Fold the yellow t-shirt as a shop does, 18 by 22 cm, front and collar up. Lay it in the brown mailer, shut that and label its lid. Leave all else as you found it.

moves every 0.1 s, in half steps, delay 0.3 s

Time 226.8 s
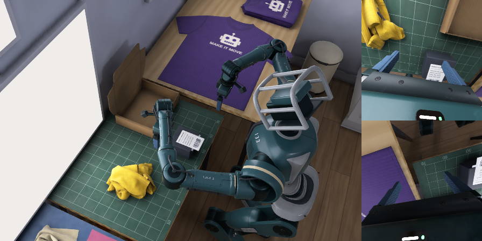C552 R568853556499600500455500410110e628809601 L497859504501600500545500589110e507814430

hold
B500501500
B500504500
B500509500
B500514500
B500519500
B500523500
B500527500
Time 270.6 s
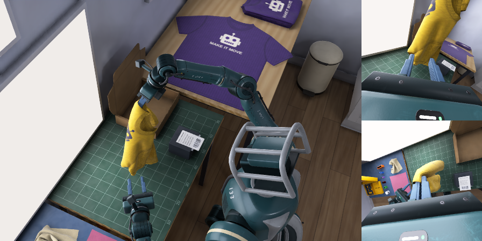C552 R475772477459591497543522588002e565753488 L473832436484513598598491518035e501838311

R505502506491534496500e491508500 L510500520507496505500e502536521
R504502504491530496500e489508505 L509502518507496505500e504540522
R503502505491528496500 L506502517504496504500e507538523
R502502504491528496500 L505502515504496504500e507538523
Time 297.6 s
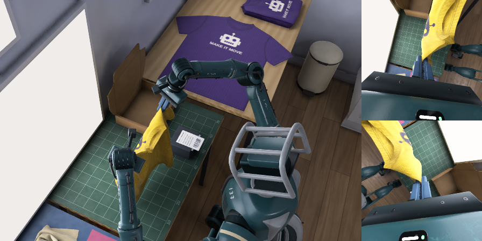C552 R494783480467594492425479562003e576759510 L468789431499587550591521465003e481793349

R504504498504488500500 L501486493495498503500e509478500
R504502498503490501500 L502488495495498503500e508480498
R502500499 Le505488497
L501498497
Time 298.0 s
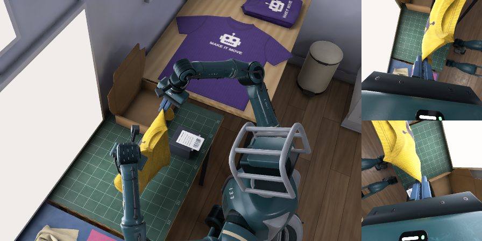C552 R495783480468594491418476551003e577760511 L469785428494589544591523465003e483787349

hold
hold
hold
hold
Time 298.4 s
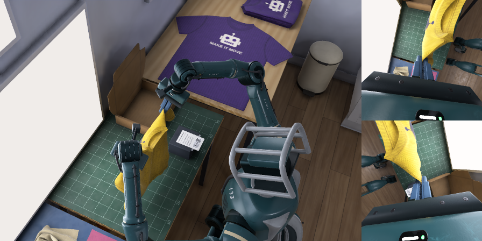C552 R495784479467594491416476549003e577760512 L469784427493590542591523465003e484784349

hold
R500500500502500499500
hold
hold
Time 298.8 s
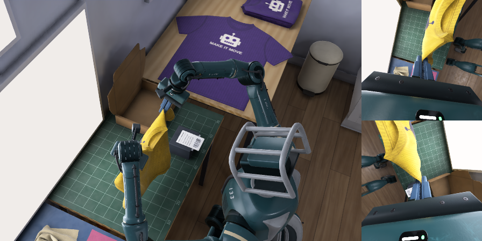C552 R495784479467594491416476549003e577760512 L469784427493590543591523465003e484784349

hold
hold
hold
hold
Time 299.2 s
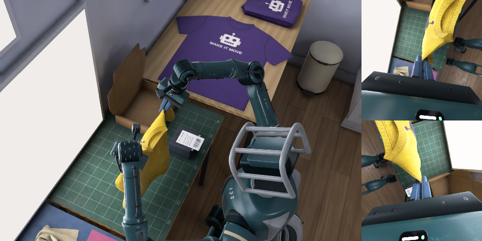C552 R495784480468594492416476549003e577760511 L469784427493590543591523465003e484784349

hold
hold
hold
hold
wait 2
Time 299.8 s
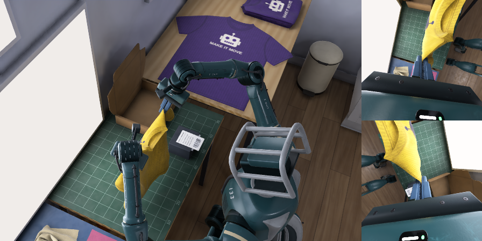C552 R495784479468594492416476549003e577760511 L469784427493590543591523465003e484784349

hold
hold
hold
R505500497499500498500 L505500497
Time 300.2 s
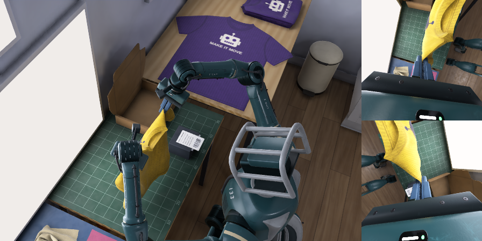C552 R495784479468594492416476549003e577760511 L469784427493590543591523465003e484784349

R512500496498498496500 L511500495499502498500
R518498496498498496500 L516498492498502496500
R523498493497498495500 L521498489497502495500e505492488
R529498490496498493500 L526498485496502493500e511486481
R535498489496496493500 L531498482496502493500e509488482
R538498487496496491500 L537500479496502491500e506494486
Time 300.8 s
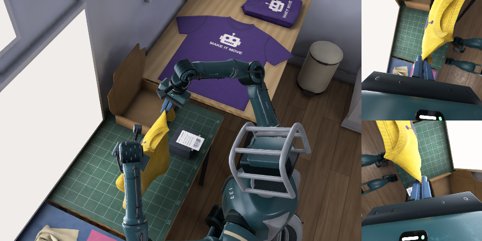C552 R497784479470595491415478548003e578760512 L471784426495591542591522464003e484784348

R543500487495494489500 L540500478495502489500e509492482
R544500485495494489500 L540500478495502489500e512488479
R546498484495494489500 L542498477495502489500e511490481
R546498484494496487500 L543500479495504489500e506496486
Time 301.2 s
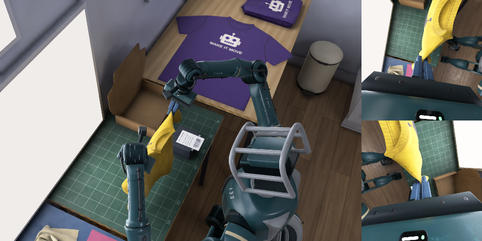C552 R504783477475596488413483547003e581760513 L477783423500592540591516462003e486782345

R543500483496496487500 L541500479495504489500e505498488
R540500482496496488500 L540500478495502489500
R541500479496496491500 L540500478495502489500
R542502481496496493500 L541500479496502491500
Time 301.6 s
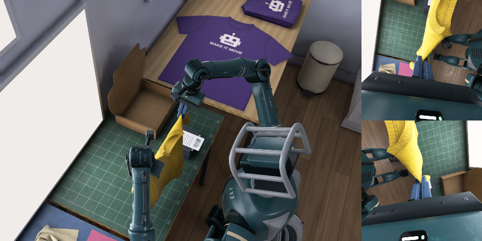C552 R514783474483597483411492544003e584760515 L486784418508593536591508460003e488781341

R543506479498498496500 L542502481497502495500
R545512478 L545508478
R545516478e532500511 L546512477
R543520479e531500509 L546518477
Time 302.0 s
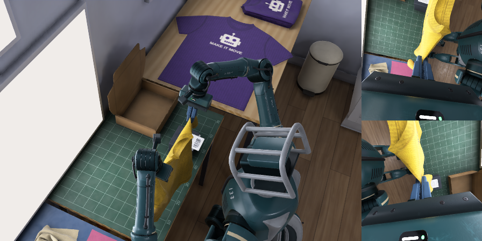C552 R522784470490598480409499542003e587760516 L495784413515594532591500459003e489781338

R538522479 L543522479
R530526485 L536524482
R521528489 L528526488
R511530495 L519528493
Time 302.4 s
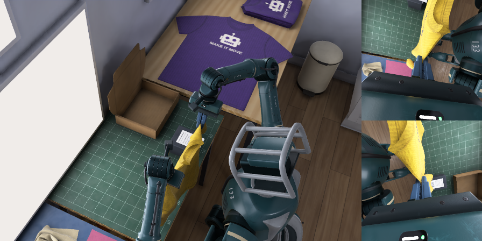C552 R532787465490598481409499542003e593761518 L504786409515594532591499459003e490782333

R504534498 L509530496
R500540500 L501538497e503514483
R500546500 L500544500
R500548500 L500546500
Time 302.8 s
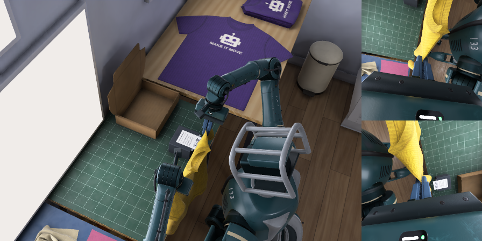C552 R537793463490598481409499542003e596762521 L510792406515594532591499459003e491785329

R500546500e504512509 L500548500
R500540500 L498546501
R498536501 L497540499
R493534504 L495534503498500501500
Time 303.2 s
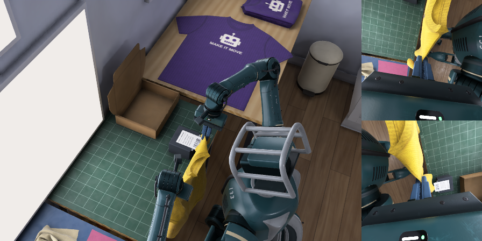C552 R537802463490598481409499542003e595765523 L511801405516594532591499458003e491789325

R487532506501500502500 L491534504499500503500
R482530509 L486530507
R479528513501500502500 L479530508499500503500
R476528514 L474528511
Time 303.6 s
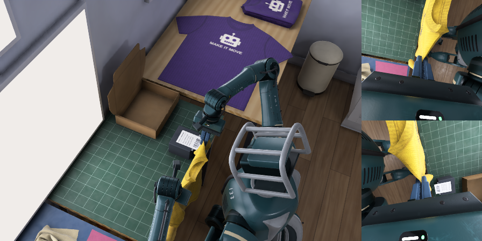C552 R536810463490598480409499542003e595768525 L510809406516594531591499459003e491793323

R471526514503500501500 L471526514
R466526517e483502497 L468526516501498502500
R464524518501500502500 L464526518499498503500
R463524521501500502500 L461524520
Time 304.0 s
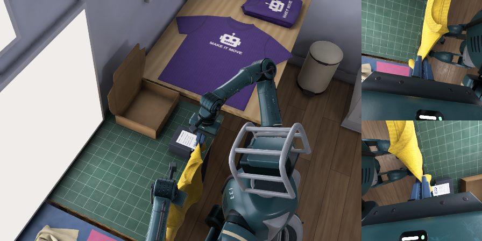C552 R532816465489598481409498542003e593770526 L506816408514594531591500458003e490796323

R459524521 L459524521499500503500
R459524521503500501500 L458524519
R459524521 L458524519499500503500
R458524523502502504500 L457524521500498504500
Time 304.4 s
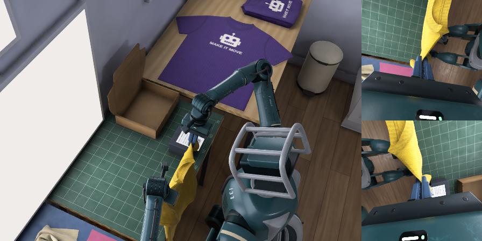C552 R524822469488598482409497542003e589771526 L499821411513594531591501459003e488798325

R459524521 L457524521
R461524520501500502500 L459524521
R461524520503500501500e475506495 L459524521499500503500
R462526521e477504494 L461526520
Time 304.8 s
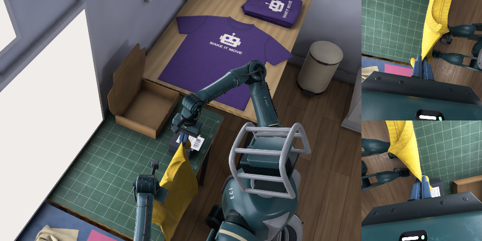C552 R515827473488598483409496542003e583774526 L490826416511595530591502459003e486801329

R464526518502500504500 L462526517
R466528517502500504500 L463528516499498503500
R470528515 L468528516500498504500
R470528515503500501500 L468528516500498504500
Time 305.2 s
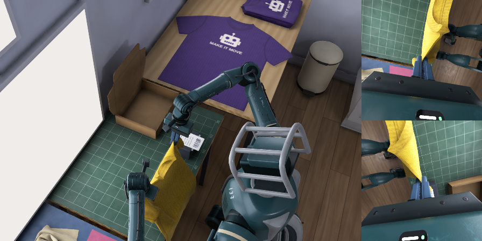C552 R507832478487598484410495542003e578776525 L482831420510595530591503459003e483803332

R470528515504500503500 L470528515500500504500
R470528517 L470528515500500504500e496500513
R470528517502502504500 L469528513500498504500e496502513
R470528515502502504500 L468528516500498504500
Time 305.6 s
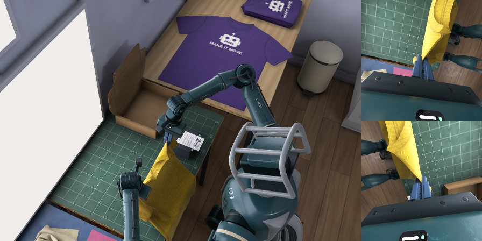C552 R500838481485598485410493542003e574778525 L474837424508595530592505460003e482805336

R470528515504500503500 L470530515
R470530515 L470530515500500504500
R470530515504500503500 L469530513498498505500
R472530516 L470530515
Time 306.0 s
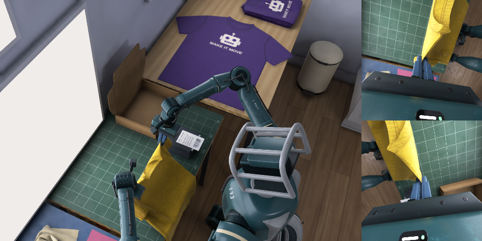C552 R493844484483598487410490543003e570782524 L468843427505595530592508461003e481806339

R472530516502500504500 L470530515500500504500
R471530514502502504500 L470530515500500504500
R471530514504502503500 L469530513498498505500
R471530514504500503500e479512490 L470530513
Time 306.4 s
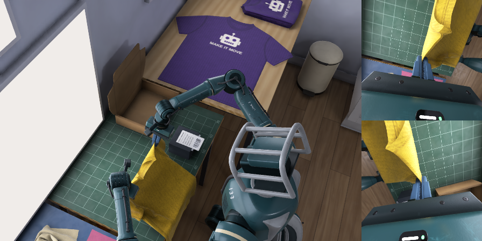C552 R487850487482598489410489542003e565785523 L461850430502596529592510461003e479809342

R471528514e479512490 L471530514500500504500
R473526513502500504500 L473526513500500504500
R477524512 L477524512
R483520511503500501500 L481520507499498503500
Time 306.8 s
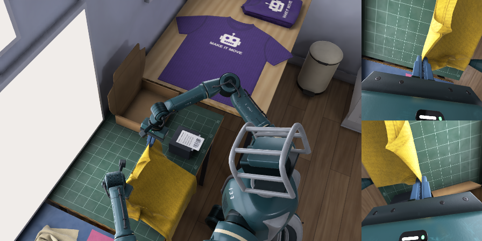C552 R481856490480598491411486543003e561789522 L455856433500596528592512462003e478811346

R486516507503500501500 L484518508
R487512506 L487512506
R491510504 L491510504501500502500
R495504503
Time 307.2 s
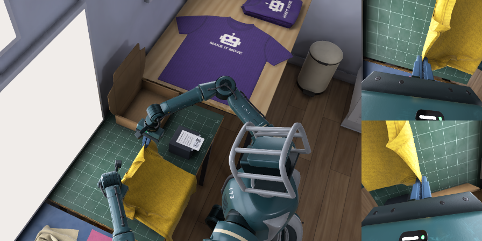C552 R476861493479597492411485543003e557792520 L450861436497596528591514462003e478813350

R498500501501500502500
hold
hold
hold
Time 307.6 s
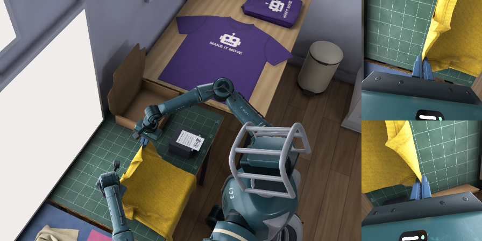C552 R474863494479597492411484543003e556793520 L448864437496596528591515462003e477815351

hold
hold
E500513
E500534
E500555
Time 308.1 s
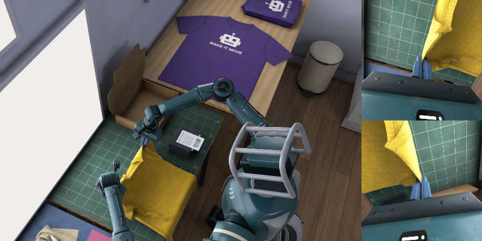C552 R474863494478597492411483543003e556793520 L448863437496596528591515462003e477814351

E500558
E500541
hold
hold
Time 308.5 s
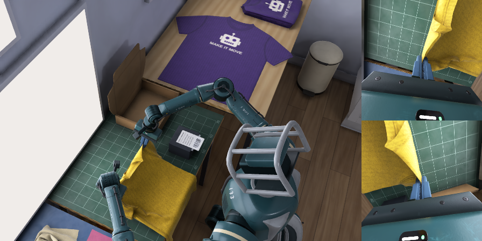C552 R474863494478597492411483543003e556793520 L448863437496596528591515462003e477814351

hold
hold
hold
hold
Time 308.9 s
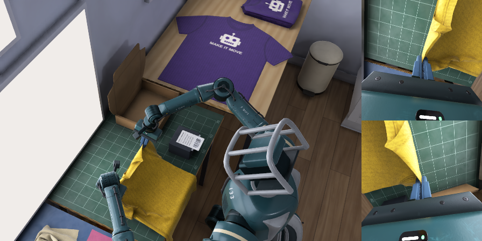C552 R474863494478597492411483543003e556793520 L448863437496596528591515462003e477814351

hold
B502500500
B511500500
B525500500
B535500500
B533500500
B520500500
hold
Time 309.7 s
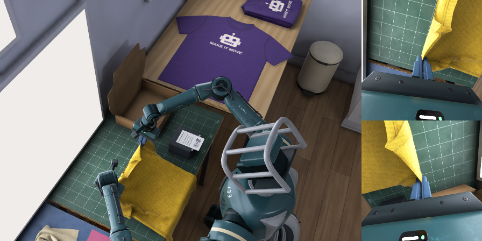C552 R470863496478597493411483543003e552793522 L445863439496596529591515462003e473814353

hold
hold
hold
hold
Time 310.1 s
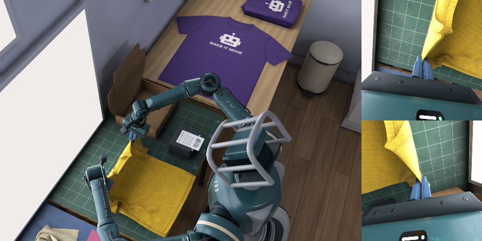C552 R461863501478597492411484543003e543793526 L435864443496596528591514462003e465814357

hold
hold
hold
hold
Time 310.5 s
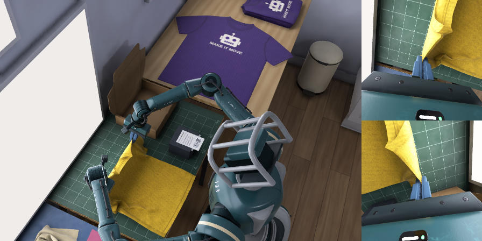C552 R462863500478597493411483543003e544793526 L436863443496596528591515462003e465814357

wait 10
R496504502 L496504502
R493508504 L493508504
R488514504501500502500 L490514507499500503500
R485518505504500503500 L487518509
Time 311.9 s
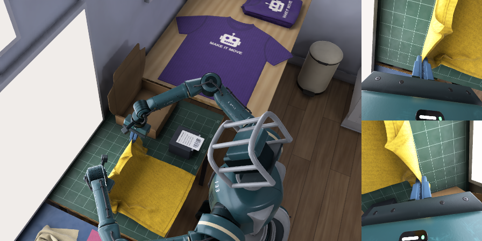C552 R462863500478597492411483543003e544793526 L436863443496596528591515462003e465814357

R483522506 L483522511498498505500
R481524507504500503500 L480524510498498505500
R480526510 L481524512
R479526508502502504500 L481524512500500504500
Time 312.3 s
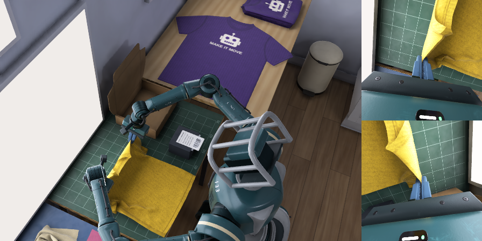C552 R460866501477597493411482543003e542795525 L434866444495596528591516462003e465816359

R479524508 L481526512
R481524507 L484526513
R480524505 L486526512
R482526504 L486524512
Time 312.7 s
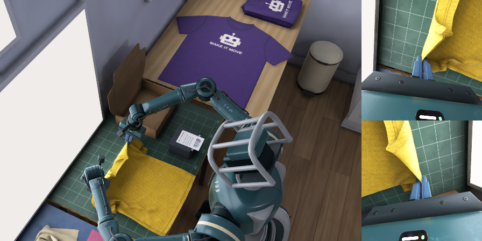C552 R455871503476597495412480543003e539799523 L430871447492596527591518463003e465818363

R482526504 L484526513
R482526504 L483526511
R481526507 L485526510
R483526506 L484526508
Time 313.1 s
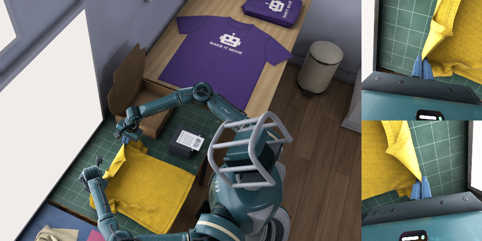C552 R451876504476597495412480544003e536803521 L427876449492596527591519463003e465820367

R485526510 L483526506
R486526512 L481526503498500501500
R488524513503498501500 L483524502
R491522513 L484522499
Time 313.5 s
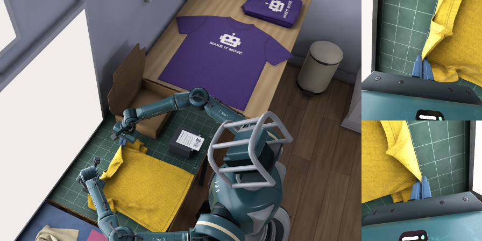C552 R448882505476597495412480544003e533808518 L423882452492596527591519463003e465823371

R495518512500500500500 L487516497
R496512509 L491512500
L496506500
hold
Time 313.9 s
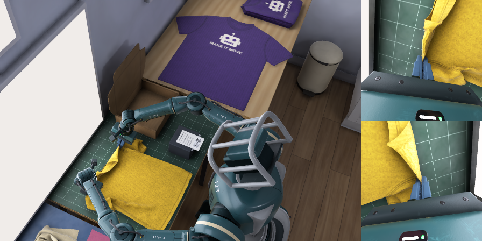C552 R445887508475597496412479543003e531813516 L420887452491596527591519463003e466826375

hold
hold
hold
hold
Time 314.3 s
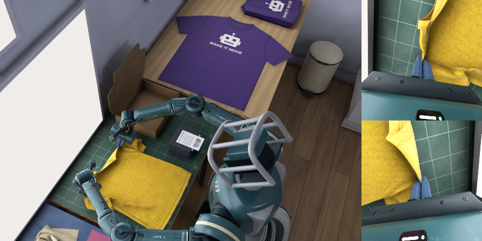C552 R445889509475597495412480543003e530815515 L419889452491596527591519463003e466827376

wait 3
R496502502500500500510 L498500501500500500506
R495502503500500500515 L495502503500500500515
R494502501 L493502504
R494502501500500500512 L493502504500500500524
R493502504 L493502504
R493500504500500500510 L494502505500500500523
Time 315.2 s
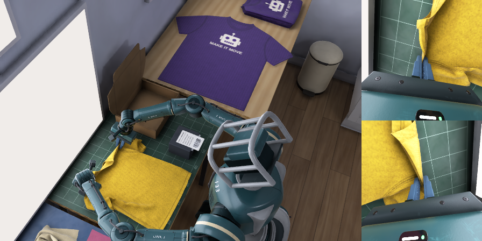C552 R444889509475597495412480543015e530815514 L418889452491596527591519463003e466827376

R491500504 L493500504
R491502504500500500503 L493500504500500500508
R491502504 L491500504
R489500505 L489500505
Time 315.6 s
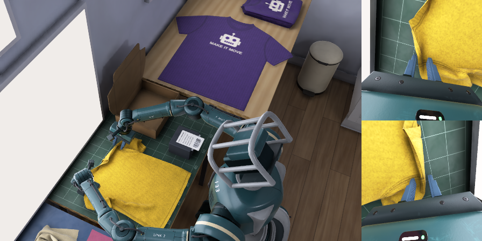C552 R443889510475597495412480543036e529816513 L417889453491596527591519463031e466827378

R486498507 L486500507
R483498506 L486500507
R485498505 L487500506
R487498506 L487498504
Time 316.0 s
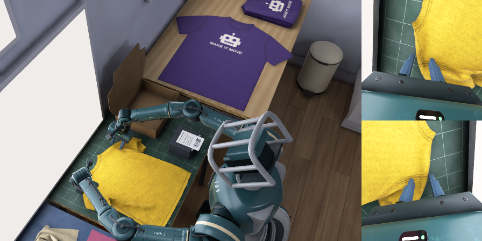C552 R441889511476597495412480543039e527818510 L415889454491596527591519463039e467827381

R493498504 L491496504
R496494502502500499503 L496492502500498500503
R501482502 L499482498
R504468503 L499470494500500500504
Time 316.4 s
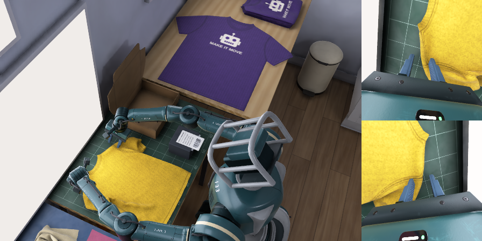C552 R438889512476597495412480543039e524822504 L412889455492596527591518463039e468827386

R508460503 L502458490e492476479
R509456500 L504454489e492468475
R511454499 L503454487e493470477
R512456501498500501504 L504458485500500500500e493480477
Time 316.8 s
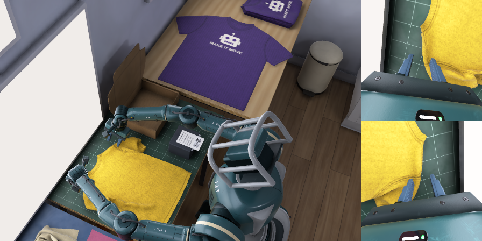C552 R438886513476597496412480543042e524819505 L411886455491596527591518463043e467826385

R516458501 L507458483
R522462500500500500505 L510462479500500500504
R529462499 L512460474
R534462496 L516462470
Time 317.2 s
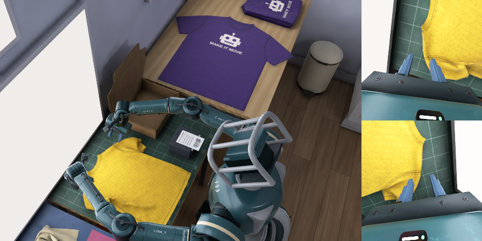C552 R440876513476597496412480543042e527812511 L412876452491596527591519463043e466820380

R540462496e536456536 L519460466
R545462496e539454534 L521462462
R548462494497500499500e544458534 L521462458
R548466494497500499503 L522464460500500500503
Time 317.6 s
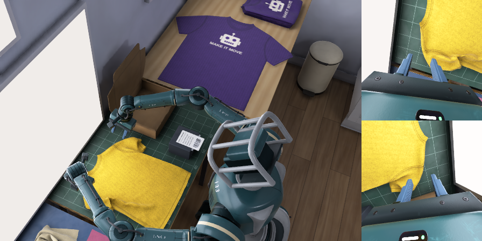C552 R445868512475597496412479543047e533804518 L414868447491596527591519463047e465816372

R532476497 L516476474
R513492498
hold
R500502500
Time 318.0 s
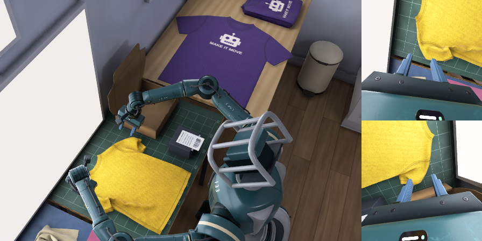C552 R455860511475597495412479543049e542795525 L419860439491596527591519463047e465813361

L500500500
hold
hold
R500500500502498499500 L505500502499498498500
R501500502502494499500 L511500504499494498500
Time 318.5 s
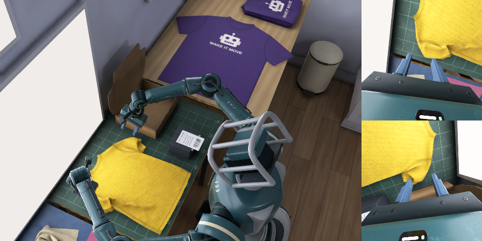C552 R457859511475597495412480543050e544794526 L420859437491596527591519463050e465813359

R501500502502490499500 L517500507499492498500
R501500502502488499500 L521500507499490498500
R503500501504484500500 L529500508499488498500
R504502503506482499500 L532500511499484498497
R504502504506480499500 L538500514500482496500
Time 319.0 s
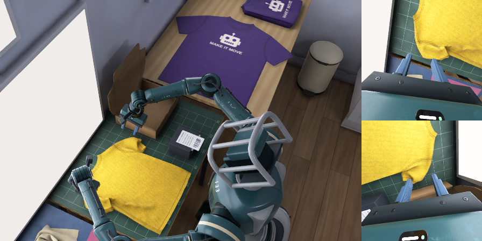C552 R457859511476597495410480539050e544794526 L422859438491596526592518466050e465813359

R503502505505478497500 L544502516500480496500
R505502506505474497500 L549502518498478496500
R505502506508472498497 L555502520497476495500e500488509
R505504506508470498500e500500500 L558502522497476495500
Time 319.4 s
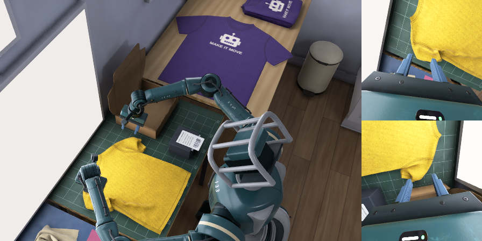C552 R458859512477597496406479527050e544795526 L429859440490596524596516476047e465812358

R505504506508470498500 L560502521497476495500
R505504506508470498500 L560502521497476495500
R507508505508470498500 L562506521497474495497
R505508506508470498500 L560502521497474495500
